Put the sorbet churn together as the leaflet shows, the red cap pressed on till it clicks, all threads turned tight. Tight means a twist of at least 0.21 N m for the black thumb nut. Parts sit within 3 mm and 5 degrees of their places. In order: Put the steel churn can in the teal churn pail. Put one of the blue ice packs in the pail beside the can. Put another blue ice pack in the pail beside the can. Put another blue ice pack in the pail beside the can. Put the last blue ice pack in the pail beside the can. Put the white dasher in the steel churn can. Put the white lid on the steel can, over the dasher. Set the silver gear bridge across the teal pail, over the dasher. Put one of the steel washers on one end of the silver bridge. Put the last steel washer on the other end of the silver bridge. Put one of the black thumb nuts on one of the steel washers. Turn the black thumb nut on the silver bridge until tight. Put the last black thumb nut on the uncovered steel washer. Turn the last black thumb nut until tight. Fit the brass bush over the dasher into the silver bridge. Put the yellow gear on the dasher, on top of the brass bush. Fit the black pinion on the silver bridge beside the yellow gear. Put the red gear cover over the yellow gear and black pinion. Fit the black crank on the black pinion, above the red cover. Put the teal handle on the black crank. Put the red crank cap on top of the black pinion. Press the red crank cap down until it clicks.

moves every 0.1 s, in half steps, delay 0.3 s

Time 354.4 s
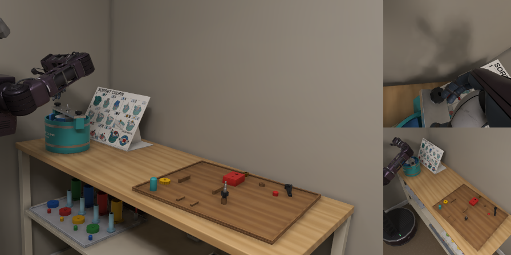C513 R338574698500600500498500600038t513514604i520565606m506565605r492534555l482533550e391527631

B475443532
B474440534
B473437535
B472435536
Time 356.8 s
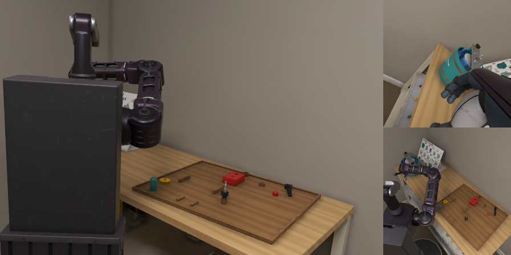C513 R388574598500600500445500584038t513514604i520565606m506565605r492534555l482533550e468527569

hold
hold
hold
R526506503500506500500i500499500
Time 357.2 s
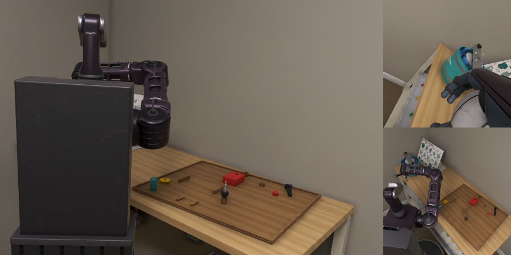C513 R390574596500600500444500583038t513514604i520565606m506565605r492534555l482533550e470527568

R558514507500514500500t500505500i500497500m500497500l500500499
R595522512500524500500t500500501i500499500m500499500l501500500
R619528515500530500500t500501500e593502495
R635532516500536500500t500499500e604504489
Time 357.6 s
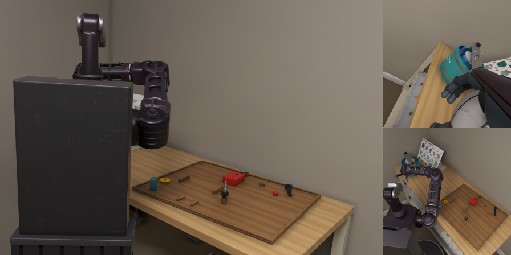C513 R395575597500600500448500585037t513515604i520564606m506564605r492534555l482533550e475527568

R639534517500536500500e605510484
R641536519500536500500e604516477
R643536519498536498500e598508468
R641534519498536498500e591502460
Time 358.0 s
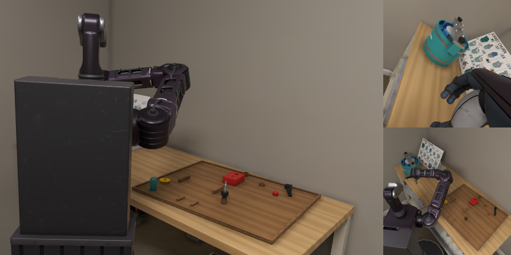C513 R419581601499600501468499595035t513515604i520563606m506564605r492534555l483533550e494528566

R639534519498536498500e588508458
R641534519500538498500e586522457
R641534517500538498500e582530455
R641536517500536498500e577532452
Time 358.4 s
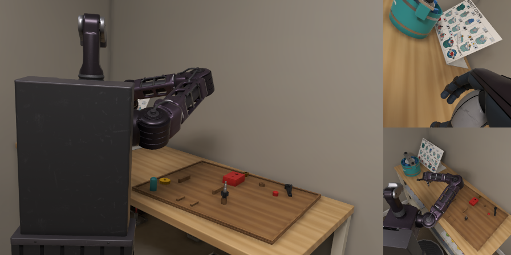C513 R448589605499600500491500600035t513515604i520563606m506564605r492534555l483533550e513530559

R641536519500536500500e571532448
R641534519500536500500
R641534519500536498500
R641534519498538498500
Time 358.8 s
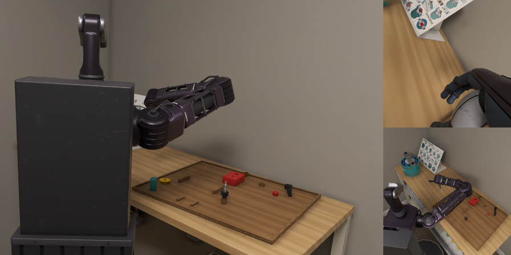C513 R476596609499600500516500599035t513515604i520563606m506564605r492534555l483533550e529536550

R641534519500538498500
R641536519500538498500
R643536519500536498500
R641534519500536498500
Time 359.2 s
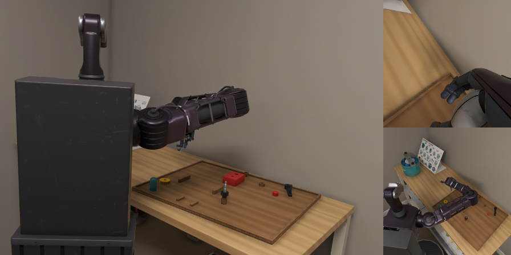C513 R504602613499600500540501592035t513515604i520563606m506564605r492534555l483533550e538544541

R641534521500536498500e508516489
R639532521502536498500e499510504
R641532521502536498500
R635532520500536498500
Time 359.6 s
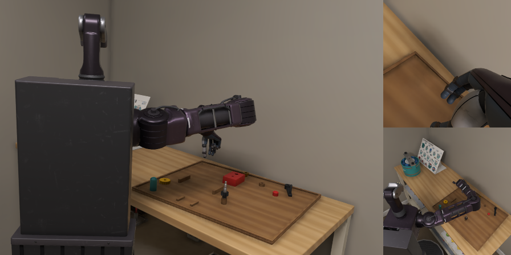C513 R532610617500600499561501579035t513515604i520563606m506564605r492534555l483533550e542549537

R625532518500532498500
R595530516502524498500
R563530510502518498500
R527520505
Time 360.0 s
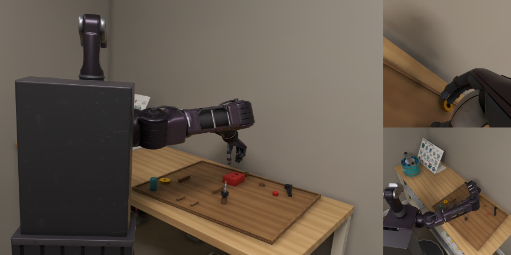C513 R559617620499600499578501562035t513515604i520563606m506564605r492534555l483533550e540552541

hold
R498498502
hold
hold
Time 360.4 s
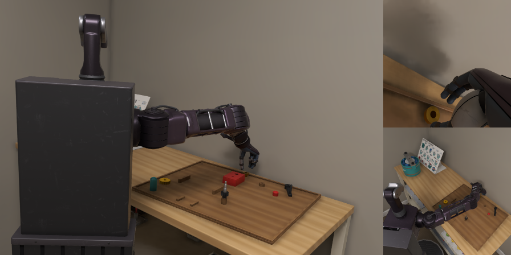C513 R567621622500600499583501556035t513515604i520563606m506564605r492534555l483533550e537556544

R496512499
R496526499
R496534499
R496530499
R496518499
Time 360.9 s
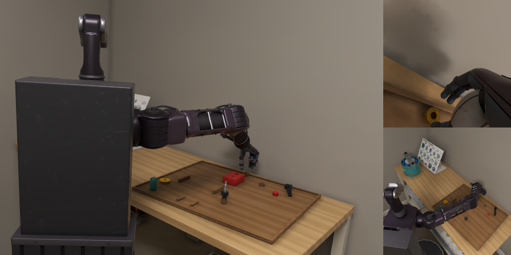C513 R567623622500600500583500556035t513515604i520563606m506564605r492534555l483533550e537557545

R498506498
hold
hold
Rt500505500i500494500m500495500
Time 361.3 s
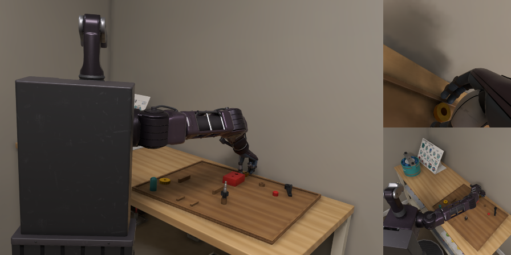C513 R567628622500600500583500556035t513515604i520563606m506564605r492534555l483533550e536559546

hold
Ri500494500
Rt500504500i500499499m500495500
Rt500504500m500495500
Rt500504500m500495500
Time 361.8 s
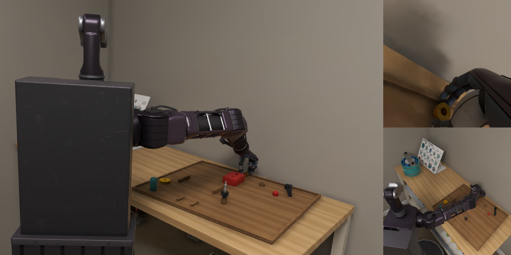C513 R567628622500600500583500556028t513520604i520561606m506559605r492534555l483533550e536559546

Rt500504500m500495500
Rt500503499i499498500m499498499
Rt500508498i499495500m499496498r500500498l500500499
Rt500510497i499494499m499495497l500500498
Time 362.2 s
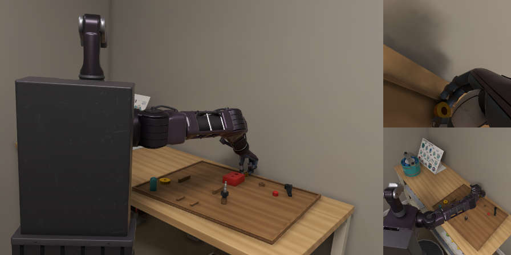C513 R567628622500600500583500556024t513522605i520562605m506555606r492534555l483533550e536559546

R498484498t500511497i499492499m500494498r500500497
R496458497m500492497l500500498e508474491
R496432497t500511497m500491497r500500498l500500498
R496422497t500512496i500497499m500489496r500500498
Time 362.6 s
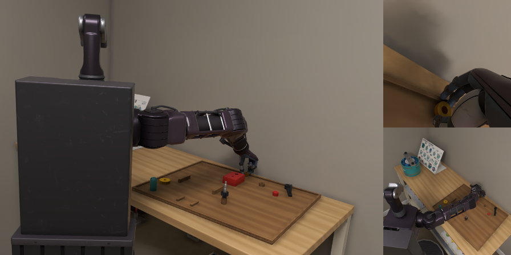C513 R567627622500600500583500556019t513525604i520558605m505556605r492534554l482533548e536559546

R498438498t500514496i500496499m500489496r500500498l500500498
R498466498t500515496m500488496r500500498
R498488500
Rt499515495i499496499m499488495r500501498l501501498
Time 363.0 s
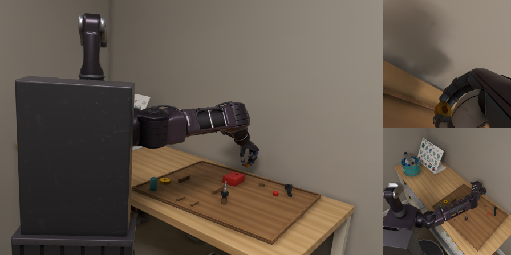C513 R567614622500600500583500556017t514526604i520555604m505555605r492533551l482533546e538553543

hold
hold
hold
Rm500488495r500501499l500501499
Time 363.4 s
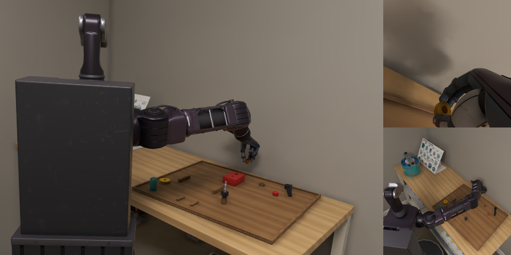C513 R567613622500600500583500556016t514526604i519555604m505555606r492534549l482534544e538552543

hold
R496496497
hold
Rr499501499
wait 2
B500503498
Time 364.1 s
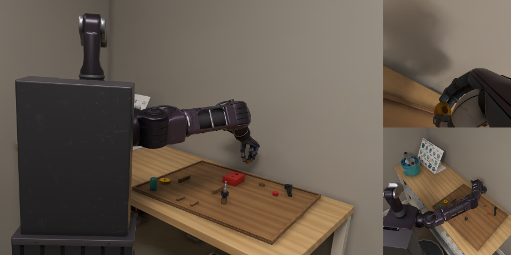C513 R567613622500600500583500556016t514526604i519555604m505555606r491536547l482535543e538552543

B502508494
B503515488
B505522483
Rt498515495 B506528479
B507534475
